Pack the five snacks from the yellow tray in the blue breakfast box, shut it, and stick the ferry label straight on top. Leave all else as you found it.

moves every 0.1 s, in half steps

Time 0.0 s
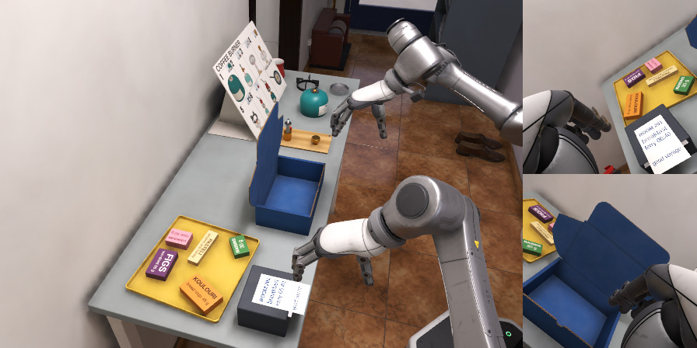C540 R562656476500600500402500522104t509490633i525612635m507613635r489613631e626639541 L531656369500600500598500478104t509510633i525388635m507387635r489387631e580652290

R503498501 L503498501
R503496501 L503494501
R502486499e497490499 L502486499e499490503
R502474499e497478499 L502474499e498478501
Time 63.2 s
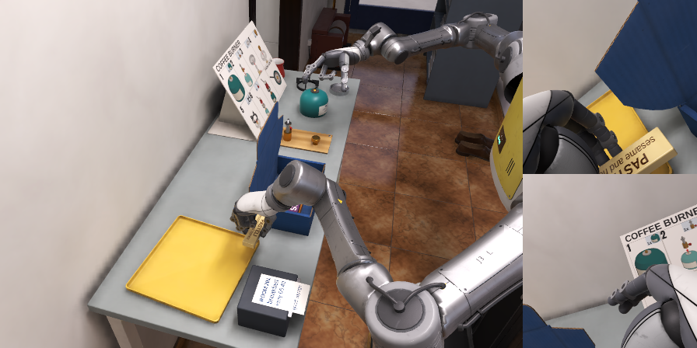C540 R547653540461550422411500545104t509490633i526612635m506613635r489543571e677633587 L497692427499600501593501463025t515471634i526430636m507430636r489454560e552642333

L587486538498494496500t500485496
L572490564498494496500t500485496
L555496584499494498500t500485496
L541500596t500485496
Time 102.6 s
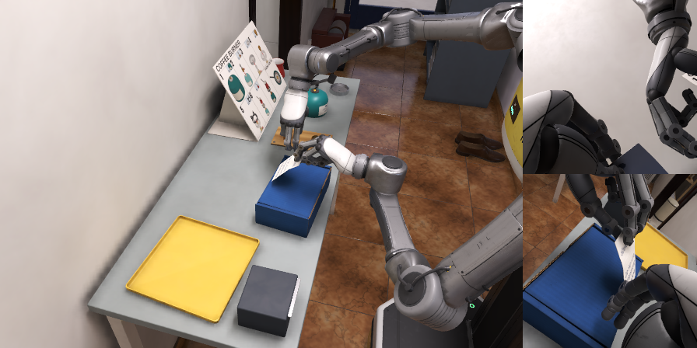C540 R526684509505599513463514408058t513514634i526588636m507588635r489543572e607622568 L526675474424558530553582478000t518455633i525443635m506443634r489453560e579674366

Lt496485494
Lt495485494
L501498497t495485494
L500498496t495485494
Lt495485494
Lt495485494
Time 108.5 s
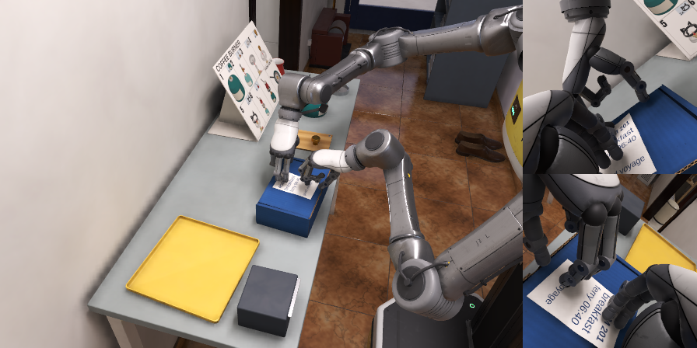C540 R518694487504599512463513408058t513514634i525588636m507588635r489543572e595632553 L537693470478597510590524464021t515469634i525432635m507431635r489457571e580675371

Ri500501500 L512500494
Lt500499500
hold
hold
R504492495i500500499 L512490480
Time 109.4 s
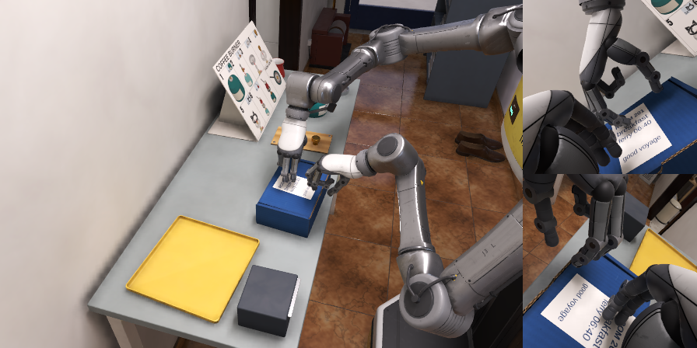C540 R525692484505599513463514408060t513514634i525588635m507592636r489543572e598631556 L541688458478597510590524464030t515472634i525427635m507426635r489457571e582675361

R520526492m500496499 L481474424t498510500i500489500m500489500e494476431
R502522499 L474476423t498511499i500489500m500489500e491468430
L471476423t498511499i500489500m500489500e496468428
L474476423t498511500i500489500m499490500e501468428
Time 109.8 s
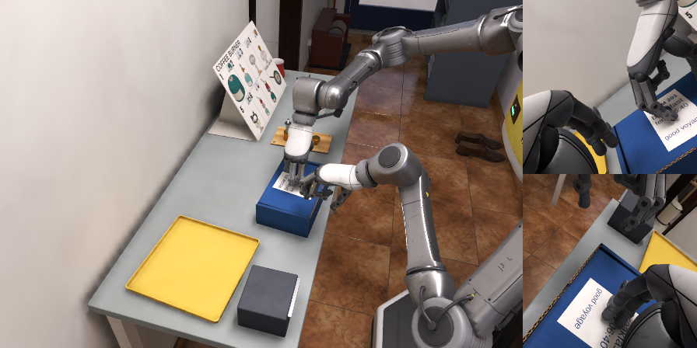C540 R527695482504599513463513408057t513514634i526587635m507587635r489543572e599633556 L536682441478597510590524464057t513486634i525412635m507412635r489457571e582670345

L477476424t498511500i500490500m499490500e503466428
Ri500501500 L477476426t498510500i500490500m500489500e506462429
R501504502 L478476431t498510500i500490500m500489500e508458433
R501490502m499501501 L480480440t498511500i500489500m500489500e508462442
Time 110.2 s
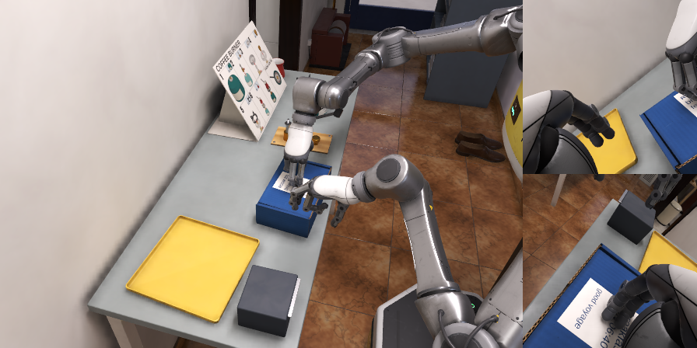C540 R527695482504599512463513408057t513514634i526587635m507587635r489543572e599633556 L531678426478597510590524464085t510499634i525398636m507398635r489457571e583662329

R507478501i500502500 L485484454t498510499i500491500m500490500
R536480488i500501500 L492490472t499507499m500493500
R562494477 Li500497499
R550514483i500499500m501500500
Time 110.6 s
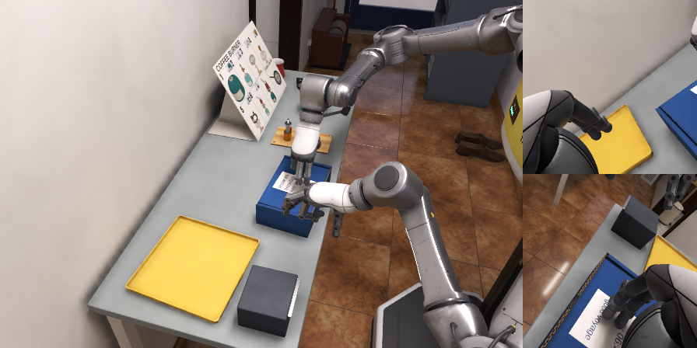C540 R534692480505599513463514408058t513514634i526588635m506588636r489543572e601633558 L528675419478597510590524464104t509510633i525389635m507388636r489457571e585657322

R520526494
R504522498
L500500500
R502506504
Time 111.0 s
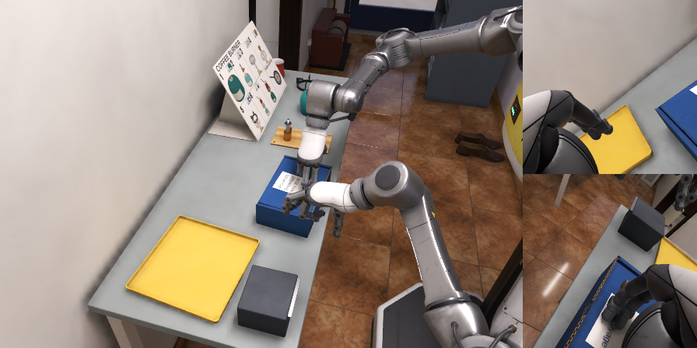C540 R536695479504599513463513408056t513514634i526586635m507586635r489543572e603635558 L528675419478597510590524464104t509510633i525392636m507388636r489457571e585657323

Ri500502501
Rm499503501
hold
Ri500502500
hold
Rm500503501
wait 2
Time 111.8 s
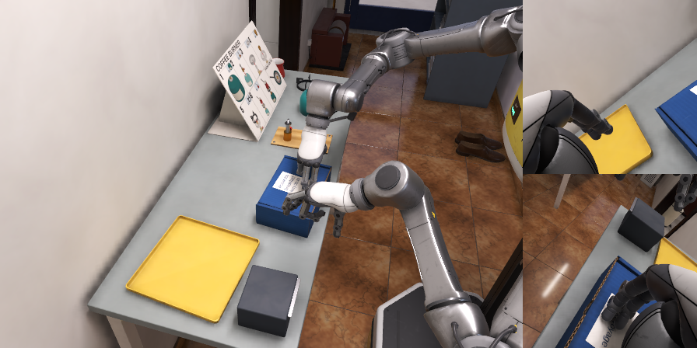C540 R536695479504599512463513408057t513514634i526587635m507587635r489543572e603635558 L528675419478597510590524464104t509510633i525392636m507388636r489457571e585657323

Ri500503500 L502500504
hold
Rm500504501
hold
hold
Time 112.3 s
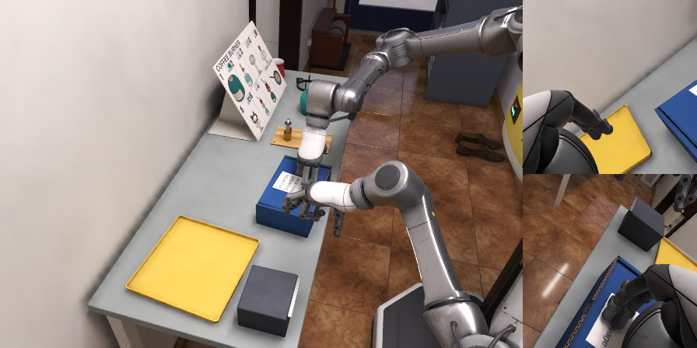C540 R536695479504599512463513408057t513514634i526587635m507587635r489543572e603635558 L528676419478597510590524464104t509510633i525392636m507388636r489457571e585658323

R501486502
R502466504t500499500i500504500m500506501
R508452512t499495500i500505500m500506500
R520452526t499492500i500507500m500506500
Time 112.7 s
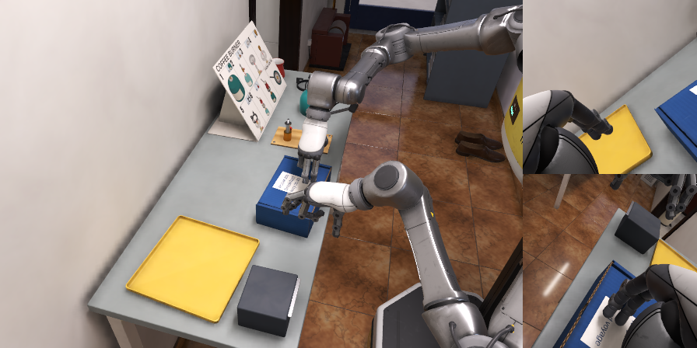C540 R537688481505599513463514408066t512511634i526593635m507594636r489543572e603632560 L528676419478597510590524464104t509510633i525392636m507388636r489457571e585658323

R529456543t498490500i500508500m500507500 L504496500
R537464558t498489500i500509500m500508500
R541468566t498489500i500510500m500510500
R541468566t498489500i500510500m500510500
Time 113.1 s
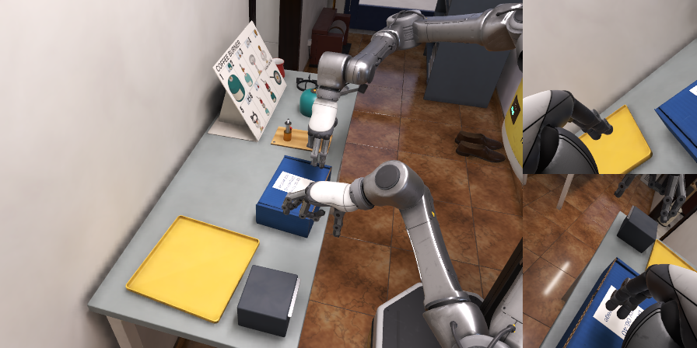C540 R545681493504599513463514408093t510497634i526606636m507605636r489543572e611625570 L528675419478597510590524464104t509510633i525392636m507388636r489457571e585658323

R541470566t499491499i500508499m500509499
R541468566i500505499
R543468566
R540468565m500501500
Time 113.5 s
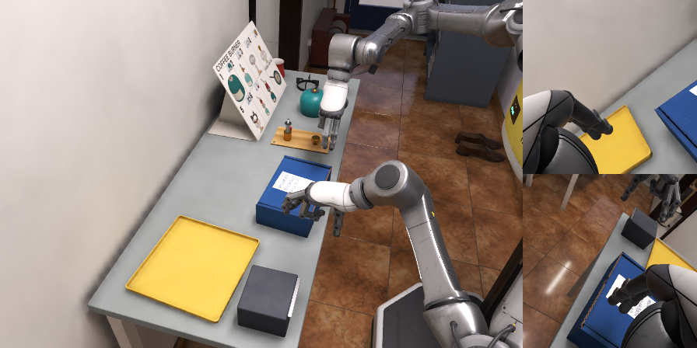C540 R553674507504599513463514408104t509490633i526612635m507612635r489543572e624617579 L528675419478597510590524464104t509510633i525392636m507388636r489457571e585658323

R540470565
R539470563
R532474553
R526480541
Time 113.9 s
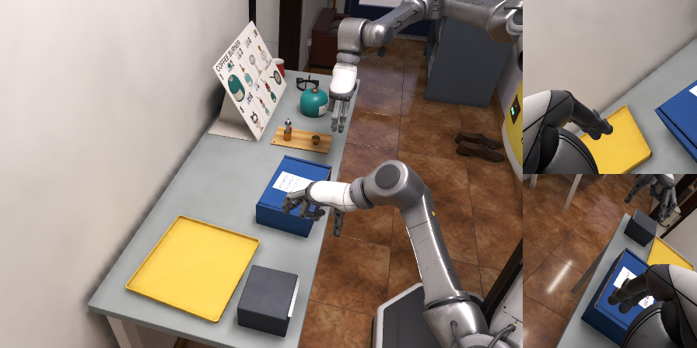C540 R560668520504599513463514408104t509490633i526613634m507613635r489543572e636608585 L529675420478597510590524464104t509510633i525392636m507388636r489457571e585658323

R516488521
hold
R500498500
hold
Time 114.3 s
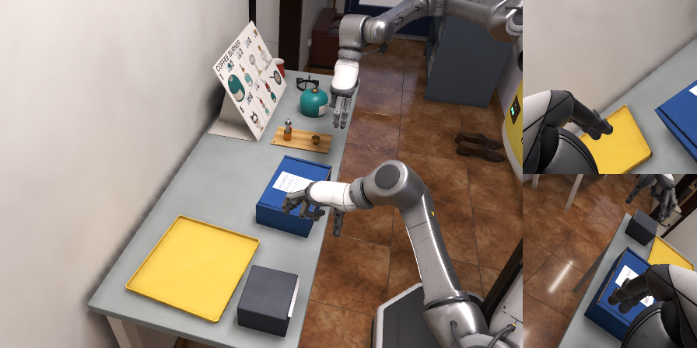C540 R561668522505599513463514408104t509490633i526613635m507613635r489543572e639605586 L528675419478597510590524464104t509510633i525392636m507388636r489457571e585658323

hold
R504498498
hold
R504500498
hold
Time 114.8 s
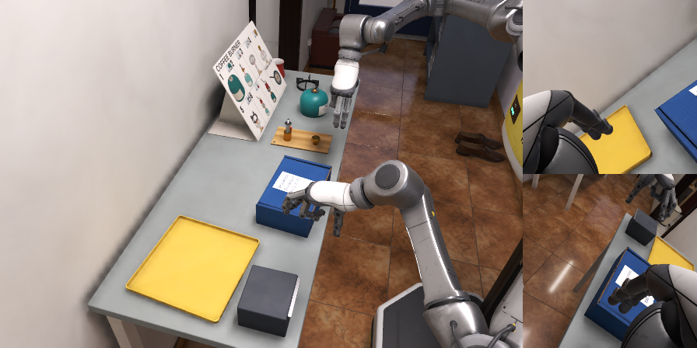C540 R562668522505599513463514408104t509490633i526613634m507613635r489543572e639605586 L528675420478597510590524464104t509510633i525392636m507388636r489457571e585658323

hold
hold
hold
hold
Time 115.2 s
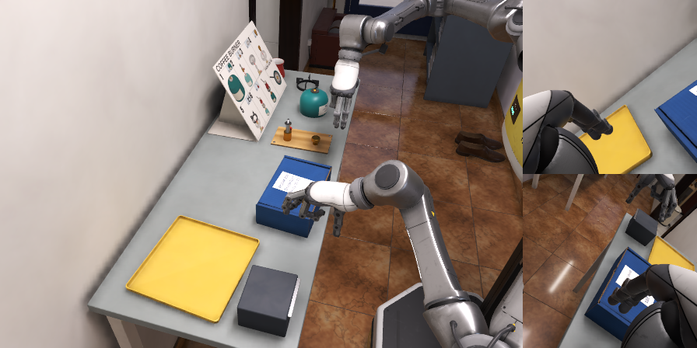C540 R562668522505599513463514408104t509490633i526613634m507613635r489543572e639605586 L528675420478597510590524464104t509510633i525392636m507388636r489457571e585658323

hold
hold
hold
hold
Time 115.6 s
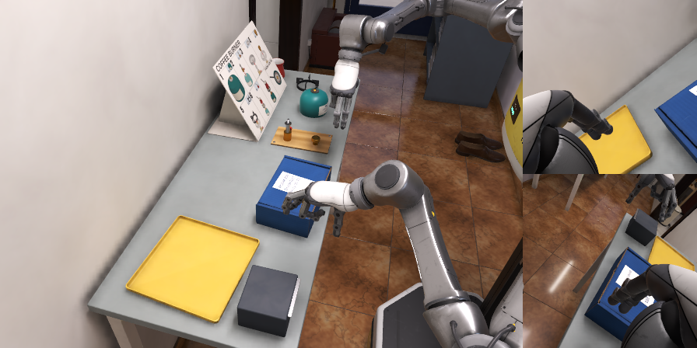C540 R562668522505599513463514408104t509490633i526613634m507613635r489543572e639605586 L528675420478597510590524464104t509510633i525392636m507388636r489457571e585658323

done
